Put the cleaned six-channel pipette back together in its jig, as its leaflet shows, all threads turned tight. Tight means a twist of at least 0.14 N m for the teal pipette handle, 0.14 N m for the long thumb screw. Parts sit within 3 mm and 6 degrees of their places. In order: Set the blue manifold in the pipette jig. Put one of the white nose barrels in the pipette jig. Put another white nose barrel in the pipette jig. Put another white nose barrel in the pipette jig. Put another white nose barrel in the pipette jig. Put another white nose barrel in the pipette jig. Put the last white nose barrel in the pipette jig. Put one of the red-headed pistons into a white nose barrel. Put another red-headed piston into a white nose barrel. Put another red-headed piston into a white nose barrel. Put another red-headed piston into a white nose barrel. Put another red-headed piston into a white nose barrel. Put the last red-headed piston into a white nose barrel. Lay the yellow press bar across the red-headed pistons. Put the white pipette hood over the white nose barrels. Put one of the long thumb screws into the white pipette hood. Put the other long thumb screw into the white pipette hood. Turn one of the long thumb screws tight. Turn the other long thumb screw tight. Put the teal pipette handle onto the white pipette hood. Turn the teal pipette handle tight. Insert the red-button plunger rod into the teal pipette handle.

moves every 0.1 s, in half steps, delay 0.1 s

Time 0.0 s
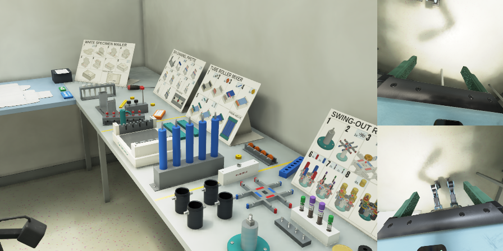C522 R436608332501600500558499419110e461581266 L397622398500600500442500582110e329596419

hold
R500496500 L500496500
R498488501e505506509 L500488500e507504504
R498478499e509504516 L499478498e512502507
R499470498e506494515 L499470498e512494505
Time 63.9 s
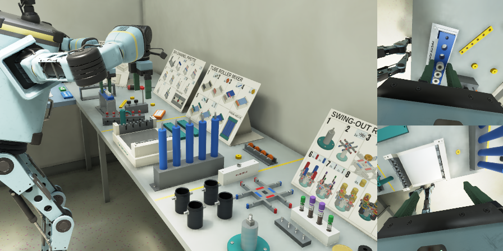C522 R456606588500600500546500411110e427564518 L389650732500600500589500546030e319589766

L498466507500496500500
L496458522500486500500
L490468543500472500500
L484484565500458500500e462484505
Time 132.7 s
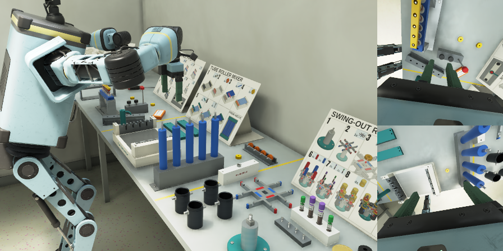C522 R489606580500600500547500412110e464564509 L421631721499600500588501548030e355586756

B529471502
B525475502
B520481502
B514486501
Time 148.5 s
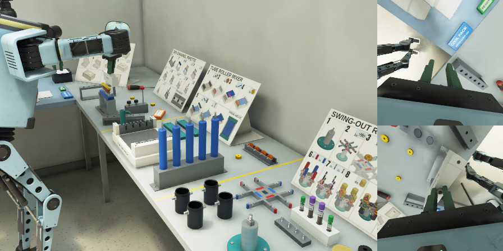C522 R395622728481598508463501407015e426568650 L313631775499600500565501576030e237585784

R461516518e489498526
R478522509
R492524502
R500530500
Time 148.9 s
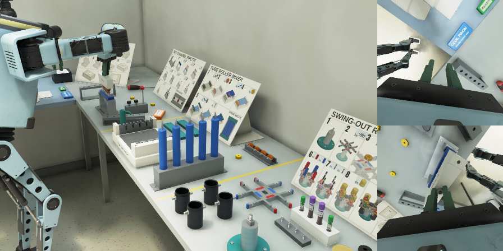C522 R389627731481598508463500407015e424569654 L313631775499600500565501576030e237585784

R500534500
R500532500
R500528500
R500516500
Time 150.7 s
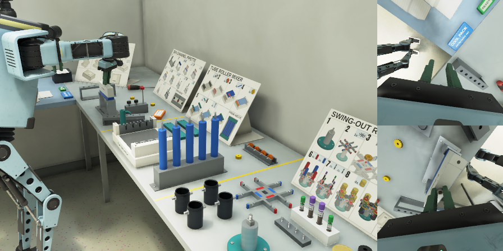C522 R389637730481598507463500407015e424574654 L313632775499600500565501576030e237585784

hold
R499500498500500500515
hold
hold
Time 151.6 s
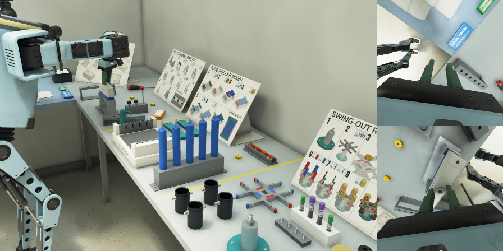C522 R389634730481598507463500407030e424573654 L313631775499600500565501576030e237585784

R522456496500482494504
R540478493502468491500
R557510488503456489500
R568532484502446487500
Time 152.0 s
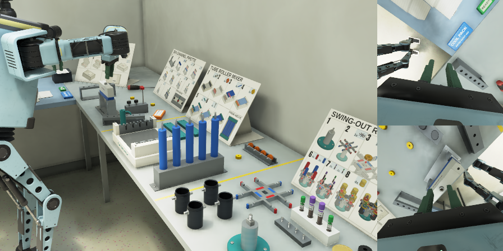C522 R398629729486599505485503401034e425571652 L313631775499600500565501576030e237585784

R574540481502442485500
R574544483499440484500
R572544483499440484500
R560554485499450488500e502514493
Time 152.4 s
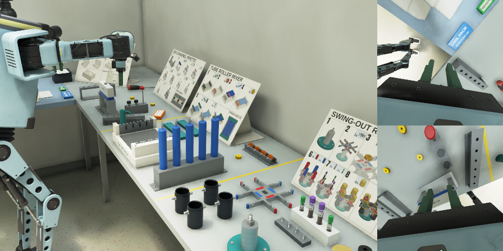C522 R414639725496600501530502404034e426574649 L313631775499600500565501576030e237585784

R545568489498464492500
R526562495498478494500
R510550497
R502526499
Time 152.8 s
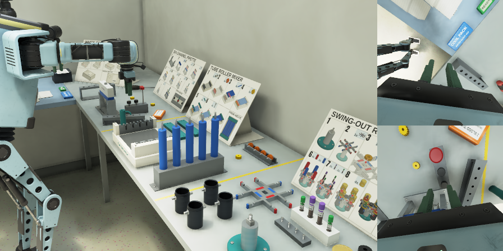C522 R420651723500600500546500411034e426579649 L313632775499600500565501576030e237585784

hold
R500500500
hold
R500500500500498500500
R500512492
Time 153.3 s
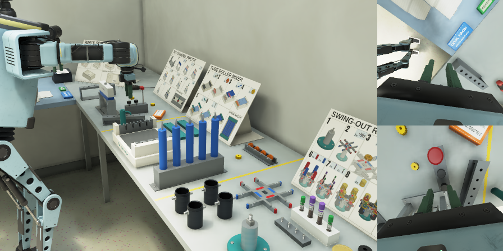C522 R420653723500600500547500412034e426580649 L313631775499600500565501576030e237585784

R499528482500500500500
R499536482
R499536490
R501524496
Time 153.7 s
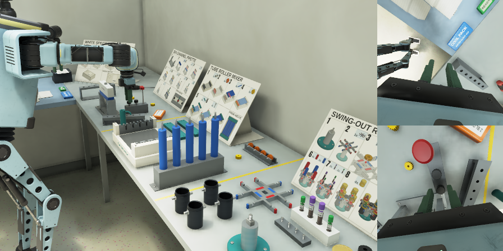C522 R420659720500600500547500412034e426583647 L313631775499600500565501576030e237585784

R499510498500500500466
hold
R500500500
hold
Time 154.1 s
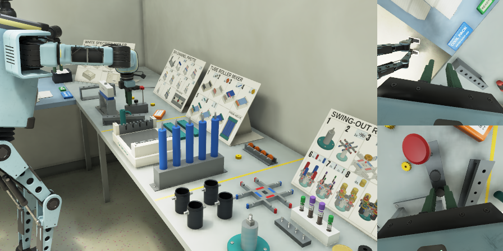C522 R420661720500600500547500412020e426584647 L313631775499600500565501576030e237585784

hold
R500484500
R501460502
R499432504
R497416505
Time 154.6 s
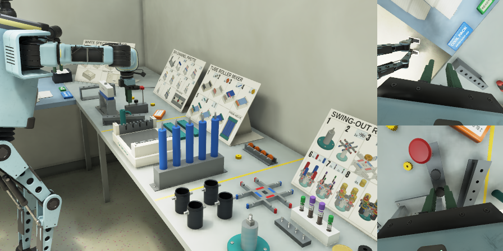C522 R420655720500600500547500412020e427580646 L313631775499600500565501576030e237585784

R488420524
R475434549
R458438571e472468569
R441434584e461464580
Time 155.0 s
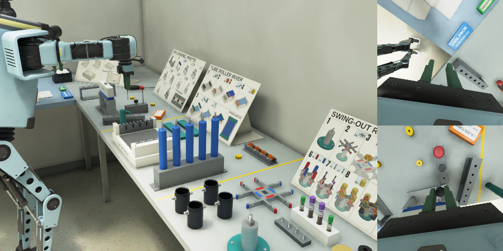C522 R416639727500600500547500412020e424573654 L313631775499600500565501576030e237585784

R425428578
R413428565
R405430546
R403436531
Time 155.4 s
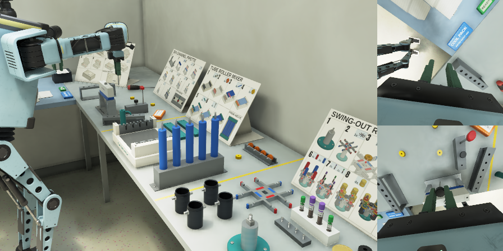C522 R399623743500600499547499412020e414565669 L313631775499600500565501576030e237585784

R415456516
R435480505
R460508499
R482526501
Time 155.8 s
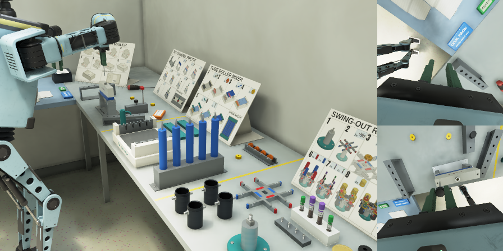C522 R382615746501600500547499412020e410562674 L313631775499600500565501576030e237585784

R494528500
hold
hold
hold
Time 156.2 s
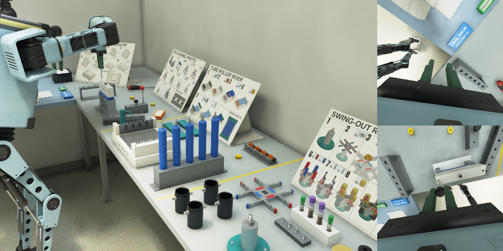C522 R381619746500600499547499412020e410564675 L313631775499600500565501576030e237585784

hold
R501502502
R498506507
R496510507
R497510505
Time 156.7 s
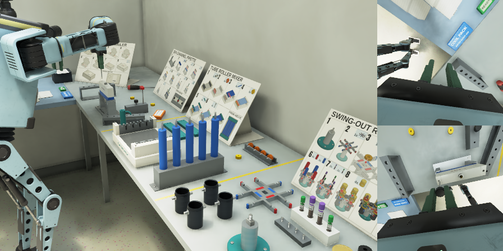C522 R381620747500600500547499412020e409565676 L313631775499600500565501576030e237585784

R499510502
R498512501
R500512500
R500512500
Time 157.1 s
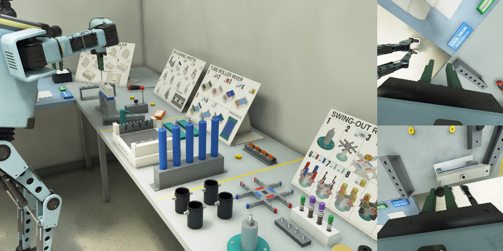C522 R380623747500600500547499412020e409566676 L313631775499600500565501576030e237585784

R500510500
R499510498
R500512500
R500512500
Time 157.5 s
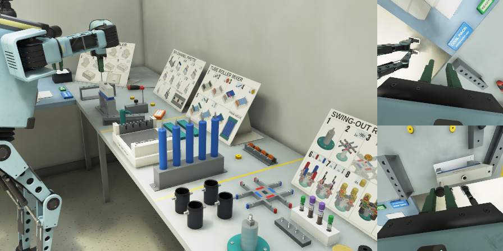C522 R380625747500600500547499412020e409567676 L313631775499600500565501576030e237585784

R500512500
R500512500
R500512500
R500510500
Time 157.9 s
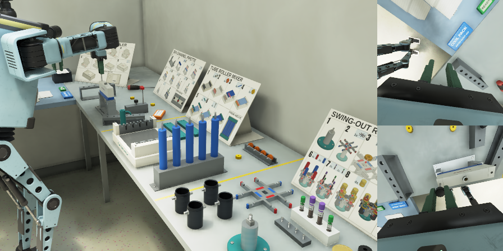C522 R380628747500600500547499412020e409569676 L313631775499600500565501576030e237585784

R500510500
R500512500
R500512500
R500510500
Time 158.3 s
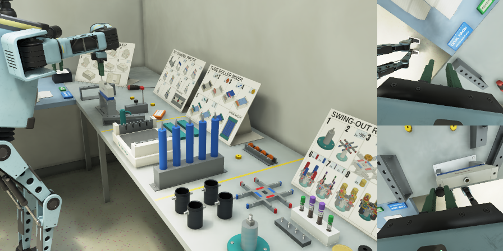C522 R380630747500600499547499412020e409570676 L313631775499600500565501576030e237585784

R500510500
R500512500
R500512500e500498500
R500512500
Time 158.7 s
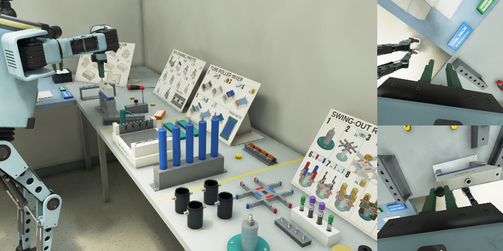C522 R380633747500600500547500412020e409571676 L313631775499600500565501576030e237585784

R500510500
R500510500
R500512500
R500512500
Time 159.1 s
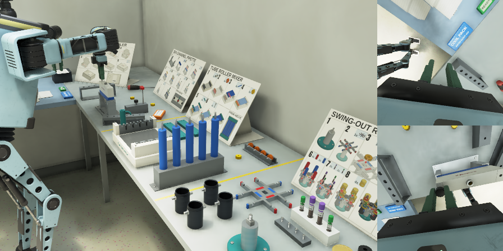C522 R380635747500600500547499412020e409571677 L313631775499600500565501576030e237585784

R500508500
R500500500
hold
hold
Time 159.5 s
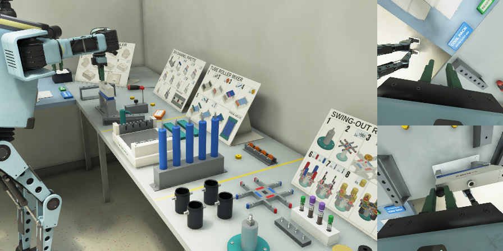C522 R380636747500600500547499412020e409572677 L313631775499600500565501576030e237585784

hold
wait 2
R501500502500500500514
hold
hold
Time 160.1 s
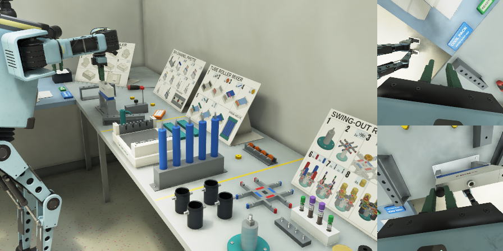C522 R380636747500600499547499412034e409572677 L313631775499600500565501576030e237585784

hold
hold
R504484499
R507464496
R522462489
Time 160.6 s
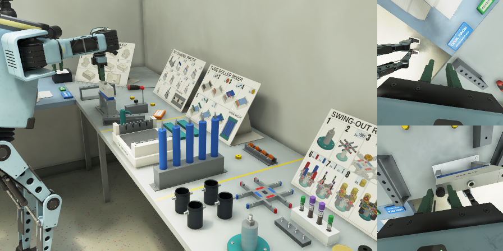C522 R381634747500600499547499412034e409570676 L313632775499600500565501576030e237585784

R540476480
R566502470
R584528461
R595546455
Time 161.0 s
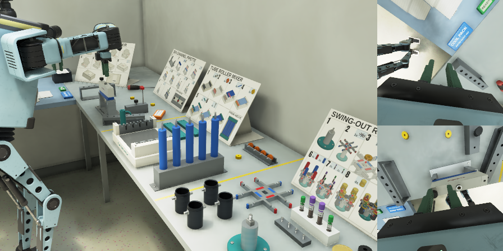C522 R392631742500600500547500412034e416570668 L313631775499600500565501576030e237585784

R601548454
R603550453
R602550451
R593550456
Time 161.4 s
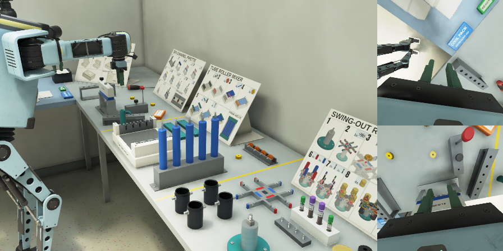C522 R414641732500600500547500412034e424576655 L313631775499600500565501576030e237585784

R579548462
R551544475
R526538488
R508524498e500506500
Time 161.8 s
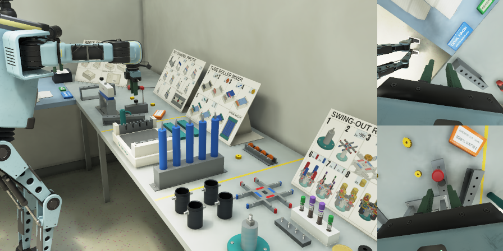C522 R428652725500600500547500412034e426581650 L313631775499600500565501576030e237585784

R500510500e499498502
hold
hold
hold
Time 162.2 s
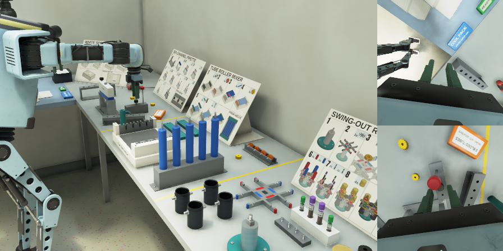C522 R429654725500600500547500412034e425581650 L313631775499600500565501576030e237585784

hold
R500516500
R500532500
R500536500
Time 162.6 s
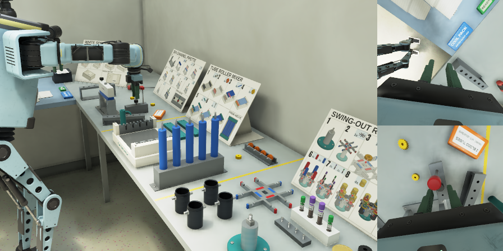C522 R429656725500600500547500412034e425583651 L313631775499600500565501576030e237585784

R502526499
R499516498
R500506500500500500466
hold
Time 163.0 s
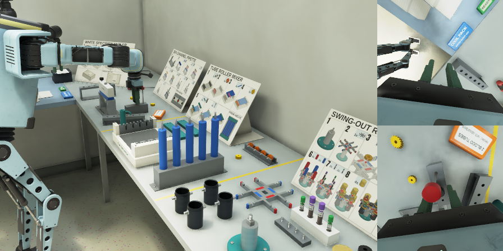C522 R429661725500600500547500412034e425585651 L313631775499600500565501576030e237585784

hold
hold
R500496500
R500476500
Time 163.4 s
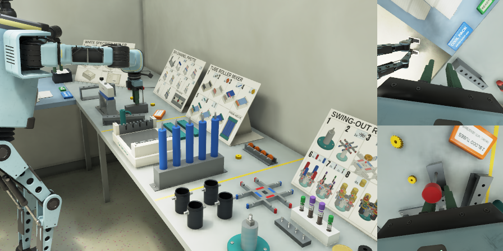C522 R429661725500600500547500412020e425585651 L313631775499600500565501576030e237585784

R500450500
R498426501
R491414496
R464406492501500502500
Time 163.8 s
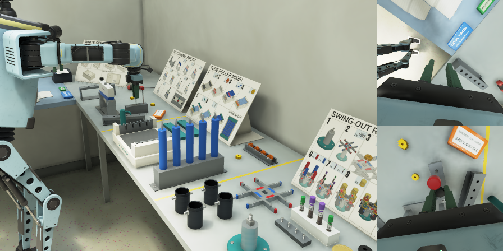C522 R428649725500600500547500412020e426577649 L313631775499600500565501576030e237585784

R439406484
R421406479e505446482
R414408475
R414412477
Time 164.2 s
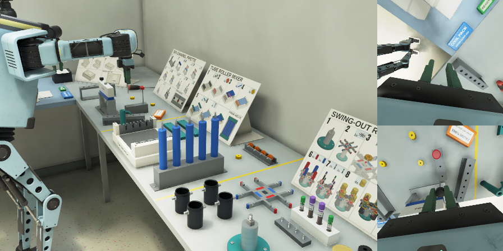C522 R415628721500600501547500412020e427567645 L313632775499600500565501576030e237585784

R422422481
R437454483
R452486487
R471514494
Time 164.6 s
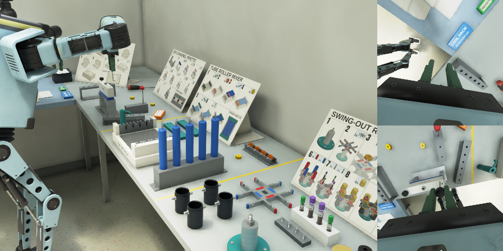C522 R399615716500600500547500412020e427561645 L313631775499600500565501576030e237585784

R487530500
R496524499
hold
hold
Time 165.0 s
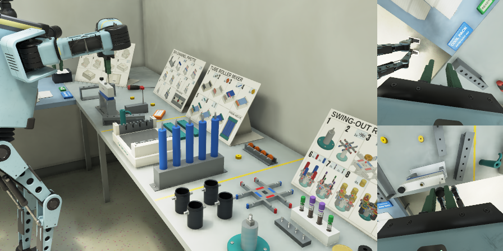C522 R397619716500600500547500412020e427563645 L313632775499600500565501576030e237585784

hold
R502502499
R503504497
R505506494
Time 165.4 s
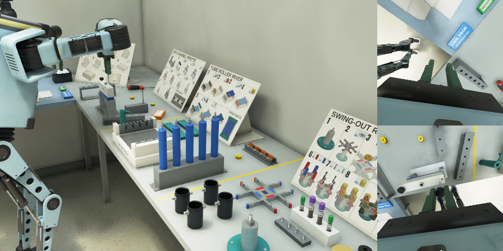C522 R397620716500600500547500412020e427563645 L313631775499600500565501576030e237585784

R505508494
R505508494
R505508494
R503510497
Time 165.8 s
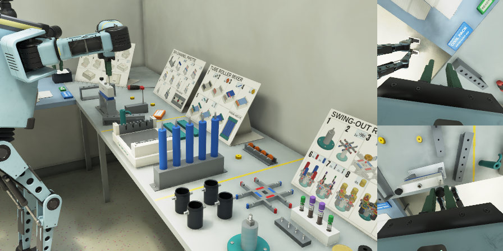C522 R398621714500600500547500412020e427564643 L313631775499600500565501576030e237585784

R499510498
R500510500
R500512500e499500502
R500512500e499500502
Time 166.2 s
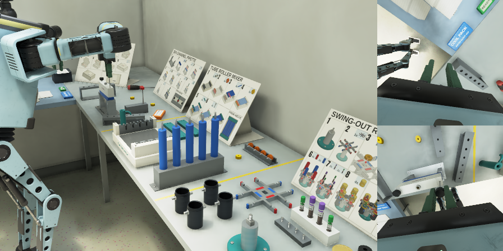C522 R398624714500600500547500412020e428565643 L313631775499600500565501576030e237585784

R500510500
R500512500
R500512500
R500510500
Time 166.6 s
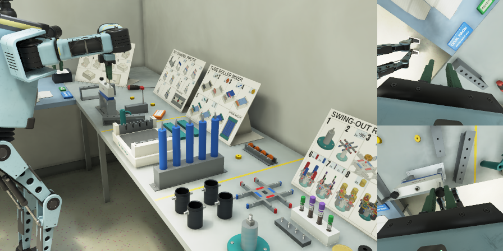C522 R398626714500600500547500412020e428566644 L313632775499600500565501576030e237585784

R498510499
R498510499
R500512500
R500512500
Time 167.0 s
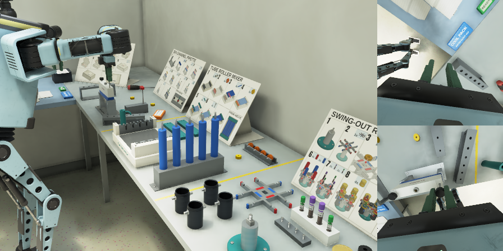C522 R398629714500600500547500412020e428567644 L313631775499600500565501576030e237585784

R500512500
R500510500
R500510500
R498510499
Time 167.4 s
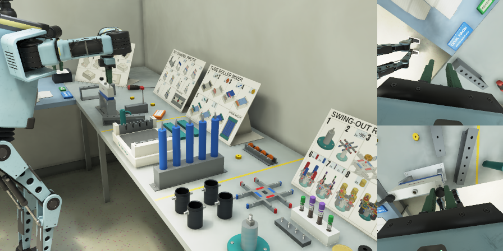C522 R398631714500600500547500412020e428568644 L313631775499600500565501576030e237585784

R498512499
R500512500
R500510500
R500510500
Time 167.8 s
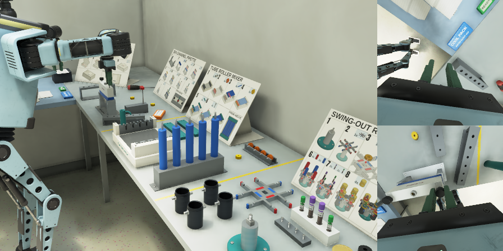C522 R397633714500600500547500412020e428570644 L313631775499600500565501576030e237585784

R500512500
R500512500
R500510500
R500510500
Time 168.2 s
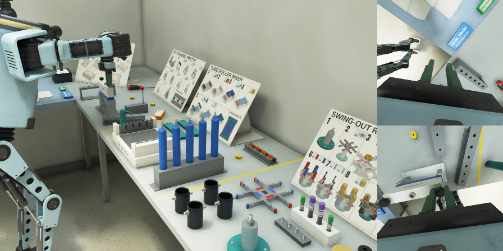C522 R397636714500600500547500412020e428571644 L313631775499600500565501576030e237585784

hold
hold
R500500500
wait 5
R500500500500548500500
R500500500500596500500
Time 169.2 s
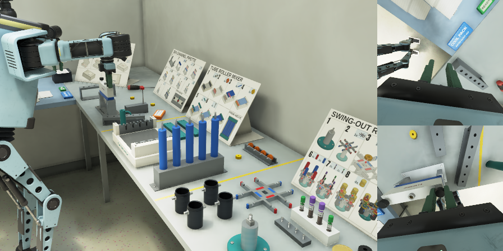C522 R397636714500600500543500410020e428571644 L313631775499600500565501576030e237585784

R500500500500614500500
R500500500500616500500e500496500
R500500500500616500500
R500500500500616500500
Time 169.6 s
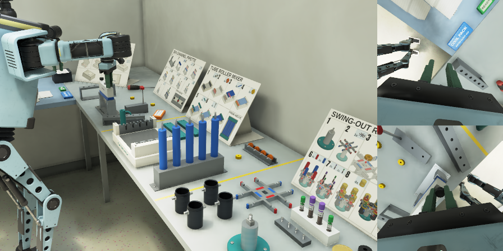C522 R397636714500600500460500408020e428571644 L313631775499600500565501576030e237585784

R500500500500618500500
R501500502499618498500e499494502
R501500502499616498500
R500500500500616500500
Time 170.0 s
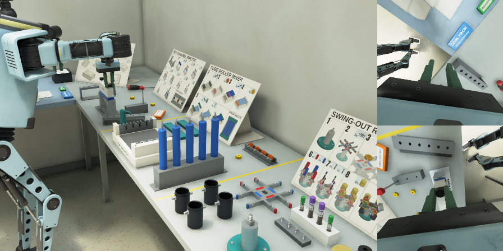C522 R397636714500600500404500473020e428571644 L313631775499600500565501576030e237585784

R500500500500616500500
R500500500499616498500e500494500
R500500500499616498500
R502500499499618498500
